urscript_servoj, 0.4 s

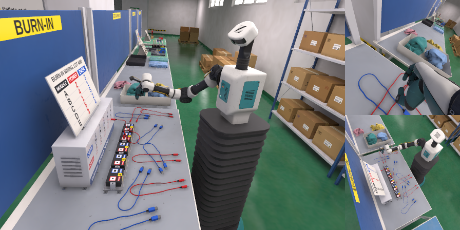R joints 21 41 87 6 -94 91, 469 -584 986, 27 3 -96, -7 -100 -5, 10, tips 18 29 106, 18 65 108, 6 44 74, -10 40 66, -22 39 60. Torso joints 402. Base. Camera 712 934 1619, -31 -84 -44, -95 31 8
servoj([0.3632, 0.7242, 1.5218, 0.1040, -1.6354, 1.5867])
rq_move(228)
set_thumb([0.018, 0.029, 0.106])
set_index([0.018, 0.065, 0.108])
set_middle([0.006, 0.044, 0.074])
set_ring([-0.010, 0.040, 0.066])
set_little([-0.022, 0.039, 0.060])
set_torso([0.402])
set_base([0.000, 0.000, 0.0000])

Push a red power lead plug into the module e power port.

servoj([0.3153, 0.7914, 1.4609, 0.4630, -1.3418, 1.1100])
set_little([-0.021, 0.039, 0.060])
set_base([0.000, 0.000, -0.0002])
